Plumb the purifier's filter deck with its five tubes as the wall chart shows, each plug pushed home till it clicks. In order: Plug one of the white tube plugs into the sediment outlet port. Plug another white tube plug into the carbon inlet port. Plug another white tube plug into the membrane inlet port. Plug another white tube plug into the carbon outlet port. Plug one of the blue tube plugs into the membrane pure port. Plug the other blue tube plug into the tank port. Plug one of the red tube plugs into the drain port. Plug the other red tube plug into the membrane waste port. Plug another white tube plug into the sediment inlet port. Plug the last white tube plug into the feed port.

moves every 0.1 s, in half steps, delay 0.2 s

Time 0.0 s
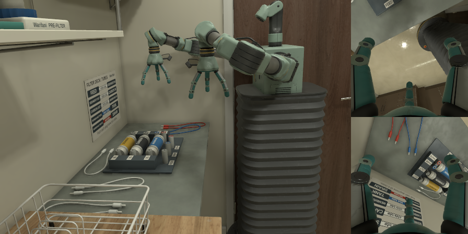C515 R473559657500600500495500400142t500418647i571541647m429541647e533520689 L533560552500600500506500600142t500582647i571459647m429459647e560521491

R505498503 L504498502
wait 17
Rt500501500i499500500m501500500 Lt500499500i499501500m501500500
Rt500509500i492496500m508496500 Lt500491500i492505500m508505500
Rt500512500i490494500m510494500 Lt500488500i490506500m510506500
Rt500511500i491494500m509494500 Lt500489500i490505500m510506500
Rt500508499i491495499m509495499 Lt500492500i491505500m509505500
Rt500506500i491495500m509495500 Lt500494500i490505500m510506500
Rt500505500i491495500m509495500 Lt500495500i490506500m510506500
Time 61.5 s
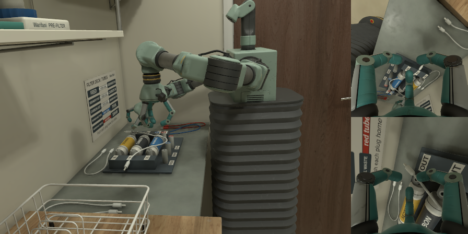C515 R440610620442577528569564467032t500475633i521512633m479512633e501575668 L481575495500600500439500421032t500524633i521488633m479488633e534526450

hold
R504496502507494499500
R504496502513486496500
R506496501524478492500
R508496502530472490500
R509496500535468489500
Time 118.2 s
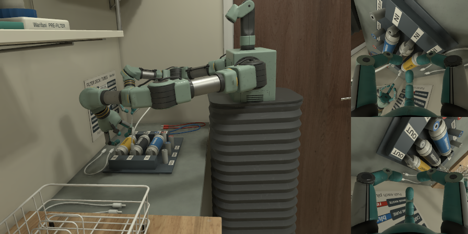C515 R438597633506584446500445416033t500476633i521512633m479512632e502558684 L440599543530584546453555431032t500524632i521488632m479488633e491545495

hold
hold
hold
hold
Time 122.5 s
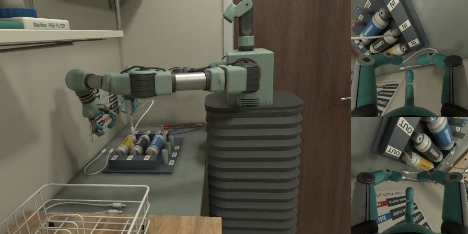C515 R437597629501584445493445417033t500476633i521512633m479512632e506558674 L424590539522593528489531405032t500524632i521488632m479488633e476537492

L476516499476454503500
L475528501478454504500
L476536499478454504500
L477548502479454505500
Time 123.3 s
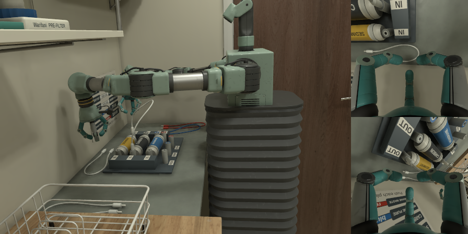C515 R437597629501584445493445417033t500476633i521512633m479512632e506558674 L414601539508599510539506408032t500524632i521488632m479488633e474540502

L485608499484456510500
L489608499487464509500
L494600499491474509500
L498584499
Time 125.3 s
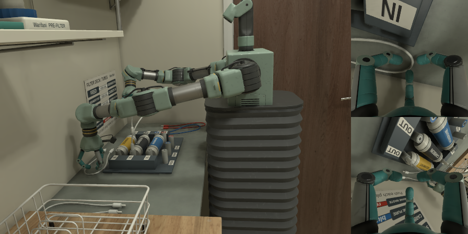C515 R437597629501584445493445417033t500476633i521512633m479512632e506558674 L409631539500600500565500424032t500524632i521488632m479488633e475557513

L507510499500498500500t500497500i497501500m503502500
L506522501498494499500i498501499m503502499
L507532504498492499500i498501500m503502500
L507532504499490502500t500498499i498501499m502501498
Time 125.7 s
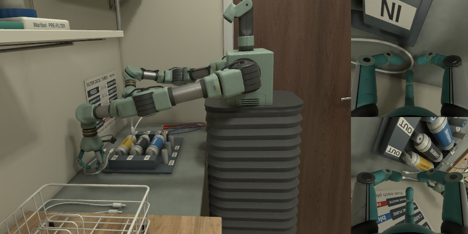C515 R437597629501584445493445417033t500476633i521512633m479512632e506558674 L409632539500600500566500425028t500522632i519489632m481489633e475558514

L508526502499492502500t500499500i499501500m501500500
L509520500t500499500i498501499m502501499
L508512497t500501501i501500501m499500501
Lt500500501i500500501m500500501
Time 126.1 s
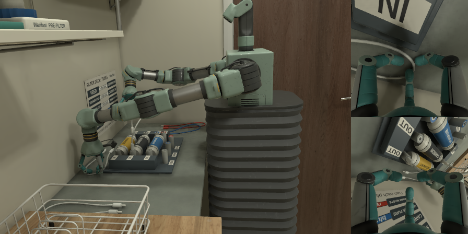C515 R437597630501584445493445417033t500476633i521512633m479512632e506558674 L409637539500600500569500427024t500520632i518490632m482490632e475561518

hold
Lm499499501
Lm498499501
Lm498499502
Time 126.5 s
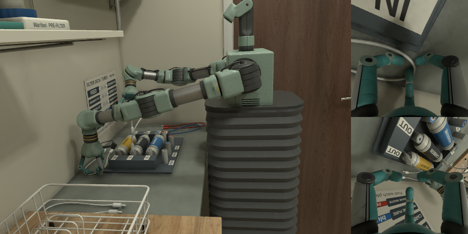C515 R437597630501584445493445417033t500476633i521512633m479512632e506558674 L409638539500600499569500428024t500520633i518490633m483491632e476562522

Lt500496500i496502500m502501501
L511498497t500495500m503502501
Lt500495500i496502500m504502501
Lt500496500i496503500m504502500
Lt500496500i496503500m505502500
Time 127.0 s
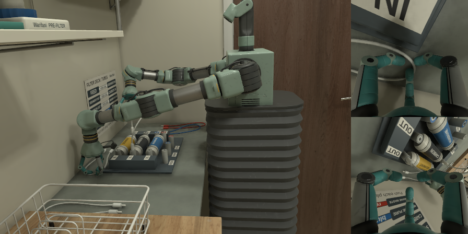C515 R437597630501584445493445417033t500476633i521512633m479512632e506558673 L409638539500600499569500428019t500517633i515491633m484491632e476562522

L514498498t500495500i496503500m501500500
Lt500495500i495502500
Lt500495499i495503499
L513498497t500500499i495503499
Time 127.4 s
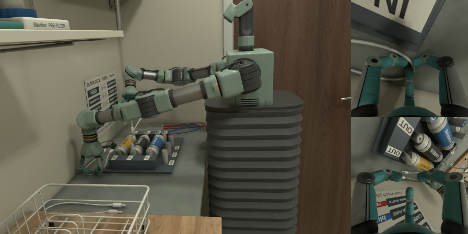C515 R437597629501584445493445417033t500476633i521512633m479512632e506558674 L409638539500600499569500428012t500513633i511494633m486492633e476562522

Lt500498498i497502498m503503498
Lt500495497i495503496m506504496
L511496497i495503496m506504496
L511496497
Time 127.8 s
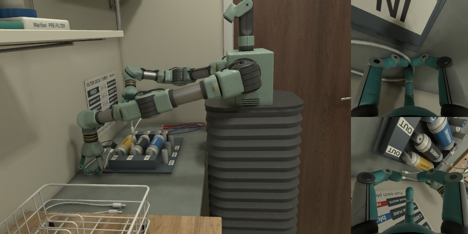C515 R437597630501584445493445417033t500476633i521512633m479512632e506558673 L409638540500600499569500428010t500512633i509495633m486491633e476562521

hold
L510498498
hold
hold
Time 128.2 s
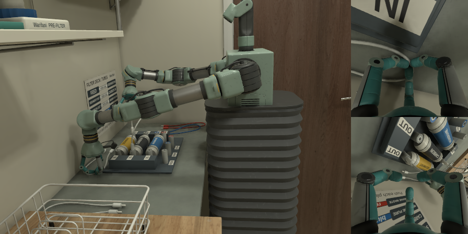C515 R437597629501584445493445417033t500476633i521512633m479512632e506558674 L409638539500600499569500428005t500510633i507494632m490493631e476562520

hold
L507482490
L506466480
L497448453501500503500
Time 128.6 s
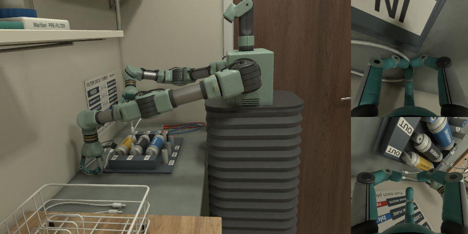C515 R437597629501584445493445417033t500476633i521512633m479512632e506558674 L409638539500600499569500428005t500510633i507494632m490493631e476562521

L492438428502500505500
L487438402502500510500
L487442385501498512500t500496497
L487450376500496513500
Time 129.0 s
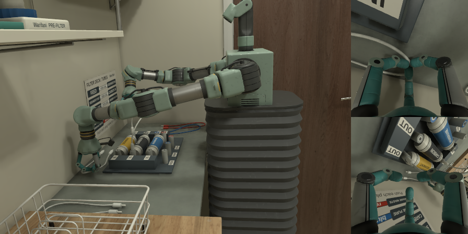C515 R437597630501584445493445417033t500476633i521512633m479512632e506558674 L407630531498600500569501428005t500510633i507494632m490493631e475557509

L487456372499494515500
L488462370499492515500
L489466368499490515500
L493468368497486514500
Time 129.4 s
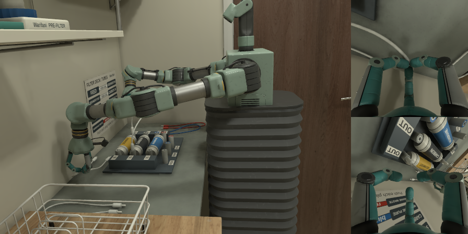C515 R437597629501584445493445417033t500476633i521512633m479512632e506558674 L404624514491600500570506429005t500510633i507494632m490493631e476553496

L502470369497484514500
L521472371497484514500
L542474378496482512500
L572480395498482508500
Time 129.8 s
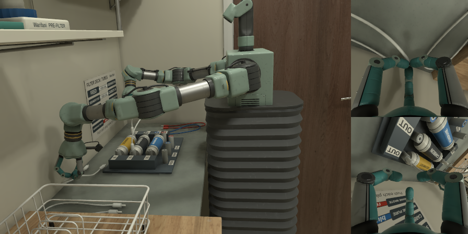C515 R437597629501584445493445417033t500476633i521512633m479512632e506558674 L402620493484599498575511434005t500510633i507494632m490493631e480551482

L596488417498482504500
L617496443500482500500
L627502466501482498500
R504498502 L634504488502482496500
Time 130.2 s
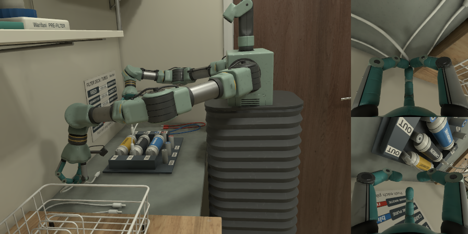C515 R437597629501584445493445417033t500476633i521512633m479512632e506558674 L412617477480598495580513442005t500510633i507494632m490493631e490549462

L636508502503484495500
L637510514504486493500
L636512520505488491500
L629512525505490491500
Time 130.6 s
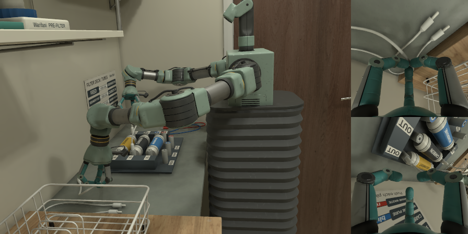C515 R437597629501584445493445417033t500476633i521512633m479512632e506558673 L435619474482598494586512450005t500510633i507494632m490493631e507549444

L623514527505492491500e553516466
L621518531505494489500e552538473
L622522529505496487500e558556474
L625528528505498485500e557568482
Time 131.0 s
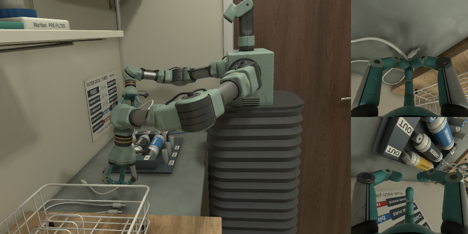C515 R437597629501584445493445417033t500476633i521512633m479512632e506558673 L452621477486599495588510454005t500510633i507494632m490493631e515549439

L626532526505500485500e559570485
L624538525505500485500e559570490
L622544524505500485500e562574493
L613548522e562574498
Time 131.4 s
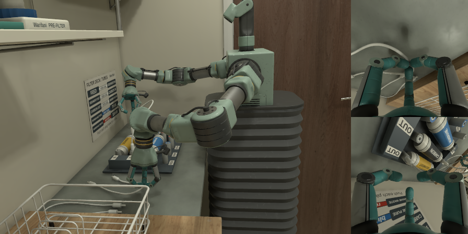C515 R437597629501584445493445417033t500476633i521512633m479512632e506558673 L471626482494600498589505456005t500510633i507494632m490493631e524558434

L602548521502500492500e563574501
L586542517e556566504
L571534514e551556506
L549522509e533538506
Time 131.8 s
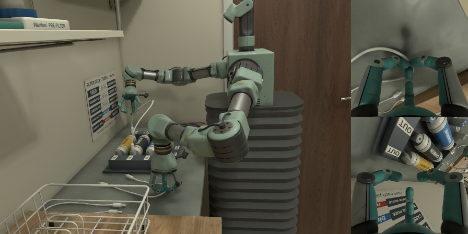C515 R437597629501584445493445417033t500476633i521512633m479512632e506558673 L488633485499600500590501456005t500510633i507494632m490493631e535569433

L530512507e518524505
Lt500498498i499502498m500501499
Lt500506500i506498500m495498501
Lt500512500i512495500m490495501
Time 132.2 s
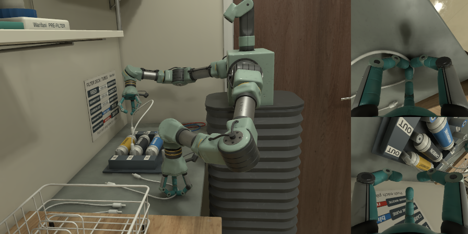C515 R437597629501584445493445417033t500476633i521512633m479512632e506558673 L496637487500600500590500456005t500510633i507494632m490493631e542575433

Lt500513500i514494501m490495502
hold
hold
Lt500501500
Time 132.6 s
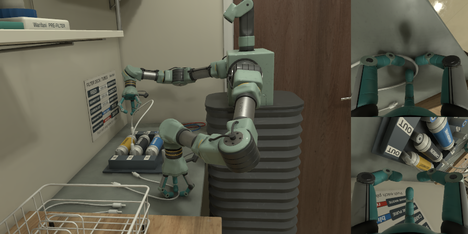C515 R437597629501584445493445416033t500476633i521512633m479512632e506558673 L496637487500600500590500456027t500523633i518489632m481489632e542576433

hold
L502492501
L502484501
L502470501
L503456499
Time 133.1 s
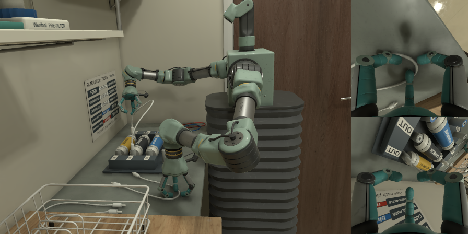C515 R437597629501584445493445416033t500476633i521512633m479512632e506558673 L496637487500600500590500456032t500525633i521488632m480488632e542576433

L502440501
L503424499
L504412502
L504406502
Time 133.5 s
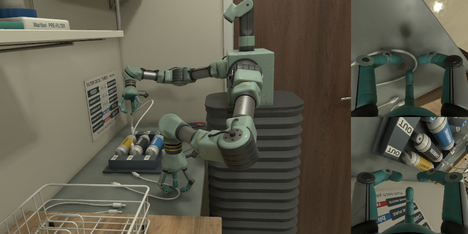C515 R437597629501584445493445416033t500476633i521512633m479512632e506558673 L496631487500600500590500456032t500525633i521488632m479488632e540571432

L504424502
L504452500
hold
hold
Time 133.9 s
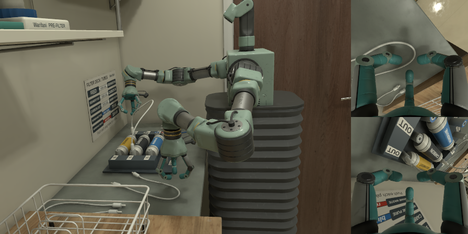C515 R437597629501584445493445416033t500476633i521512633m479512632e506558673 L496618487500600500590500456032t500525633i521488632m479488632e538566431

hold
hold
hold
hold
L499498502
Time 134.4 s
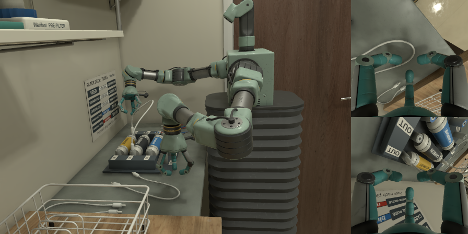C515 R437597629501584445493445416033t500476633i521512633m479512632e506558673 L496616487500600500590500456032t500525633i521488632m479488632e538565431

L498498504
hold
hold
L502498501
hold
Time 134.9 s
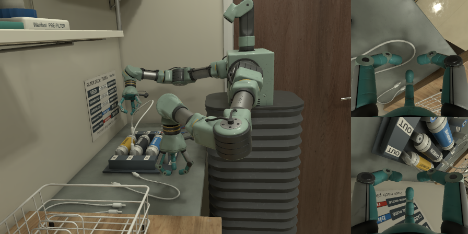C515 R437597629501584445493445416033t500476633i521512633m479512632e506558673 L495616487500600500590500456032t500525633i521488632m479488632e537566431

hold
L501496503502510501500
L498492504504520502500
L495488506504532505500
L494486508504540505500
L491488509506546505500
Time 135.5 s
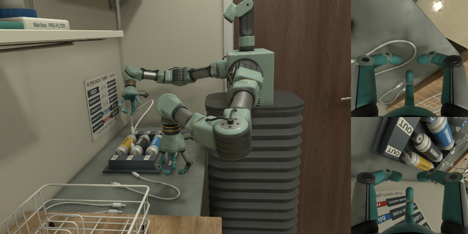C515 R437597629501584445493445416033t500476633i521512633m479512632e506558673 L495616487500600501587501450032t500525633i521488632m479488632e537566431

L492488512506548505500
L490490511505550507500
L489490512505550507500
L487492512505552507500
